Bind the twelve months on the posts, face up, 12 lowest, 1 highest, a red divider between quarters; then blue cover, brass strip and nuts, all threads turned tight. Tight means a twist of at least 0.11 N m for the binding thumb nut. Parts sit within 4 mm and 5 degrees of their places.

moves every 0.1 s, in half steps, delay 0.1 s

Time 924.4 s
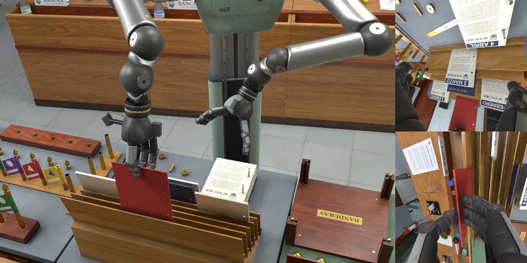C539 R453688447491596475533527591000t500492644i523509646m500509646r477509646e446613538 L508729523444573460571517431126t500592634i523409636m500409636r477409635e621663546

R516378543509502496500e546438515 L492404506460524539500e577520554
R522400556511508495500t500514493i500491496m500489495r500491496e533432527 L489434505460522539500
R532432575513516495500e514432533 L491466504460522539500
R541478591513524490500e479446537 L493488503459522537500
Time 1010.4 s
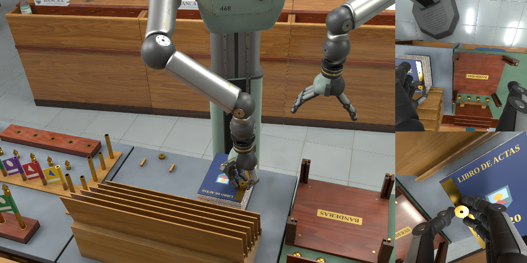C539 R521768507500600500436500577020t500481645i523510645m500519648r477510645e464656533 L588720533496600502594504466126t500593634i523410636m500409636r477409636e651622565

R497496503501608497500
R497496503499610498500t500506498m500494498r500501500
R497496503500610500500t500507498
R497496503501608497500
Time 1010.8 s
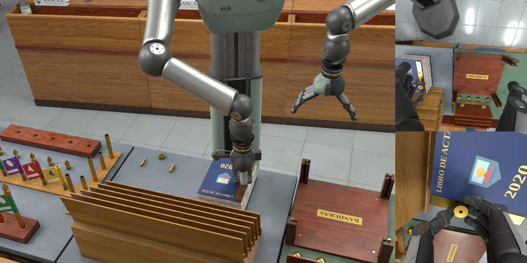C539 R520768507500600500522500597021t500480646i523512646m500518647r477512646e461665536 L588720533496600502594504466126t500593634i523410636m500409636r477409636e651622565

R497496503501608497500i500499500r500499500e497522508
R498498505499608498500e503506501
R498498505500608500500
R499496507502608499500e504500500
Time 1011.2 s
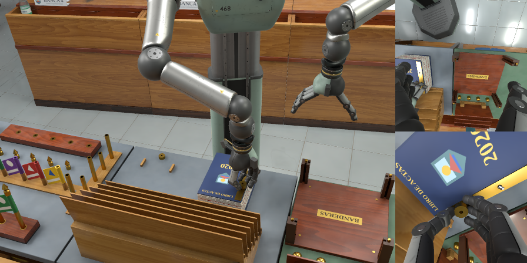C539 R520768507500600499580500560020t500481645i523512646m500518647r477511646e460668537 L588720533496600502594504466126t500593634i523410636m500409636r477409636e651622565

R499498507501610497500t500505498i500501500r500501500e504498498
R501498506501610497500m500495498e504496498
R501496506501608497500t500504498e504496498
R502496506501608497500m500493498e504500500
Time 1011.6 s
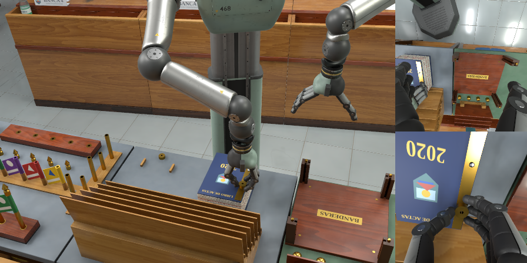C539 R520768507500600500598500482021t500481645i523512646m500519648r477512646e460668537 L588720533496600502594504466126t500593634i523410636m500409636r477409636e651622565

R502498504501608497500t500505498e504502500
R502498504501610497500t500506498i500499500m500491497r500499500e504502500
R502496504499608498500m500493498e506498498
R502496504499608498500t500502500m500498500
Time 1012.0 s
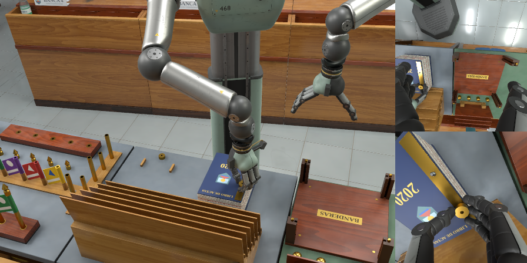C539 R520768508500600500554500416020t500482645i523512646m500520647r477512646e460668537 L588720533496600502594504466126t500593634i523410636m500409636r477409636e651622565

R501496502501600497500t500499500i500501500m500501500r500501500e504514505
R501496502501566497500i500502500r500502500
Rt500498500m500501499
Ri500502500r500502500
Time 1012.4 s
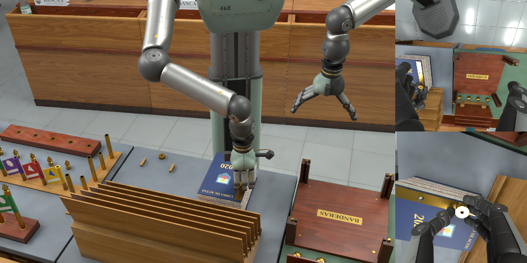C539 R521767508501600500499500400024t500480645i523513646m500521648r477512646e459670538 L588720533496600502594504466126t500593634i523410636m500409636r477409636e651622565

Rt500496500i500504500m500503500r500504500
Rt500494500i500509501m500505500r500510501
Ri500509501m500504500r500510501
Ri500507501m500501500
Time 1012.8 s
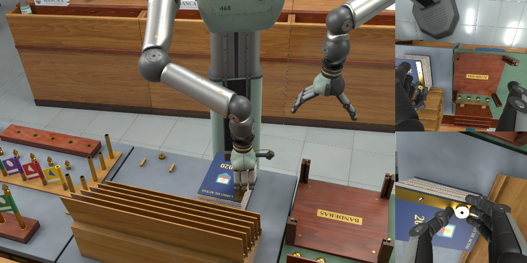C539 R521768508500600500499500400031t500476645i523518646m500525648r477519646e459670538 L588720533496600502594504466126t500593634i523410636m500409636r477409636e651622565

R497500503501476502500i500504500m500500499
R497500503499432503500m500499499r500502500
R496498502499402503500
R496498502499394503500i500501500e510468487
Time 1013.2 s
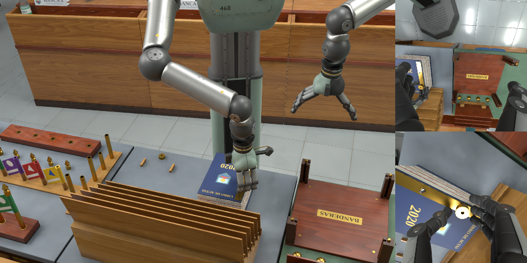C539 R520768508500600500531500405033t500474645i523524646m500525647r477524647e460669537 L588720533496600502594504466126t500593634i523410636m500409636r477409636e651622565

R499498503501390502500
R498498501500390500500
R498498501500392500500
R496498502501392502500
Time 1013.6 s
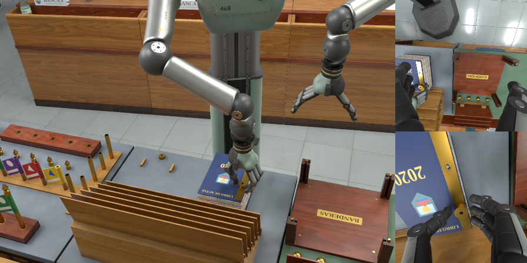C539 R520768507500600500594500467033t500474645i523524646m500524646r477524647e462661535 L588720533496600502594504466126t500593634i523410636m500409636r477409636e651622565

R498498501501390502500e516464491
R498498501500392500500
R498498501501390502500
R498500501501392502500
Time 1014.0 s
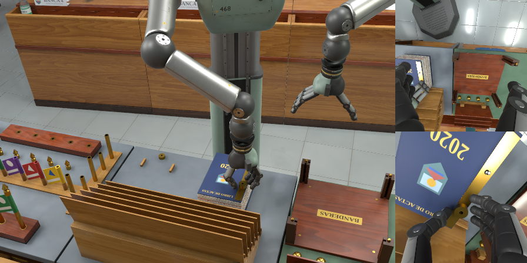C539 R520768507500600500593500536033t500474645i523524646m500524646r477524647e464656533 L588720533496600502594504466126t500593634i523410636m500409636r477409636e651623565

R498500501500392500500e525466493
R499498503500392500500
R499498503500392500500
R499498503500390500500e516484497
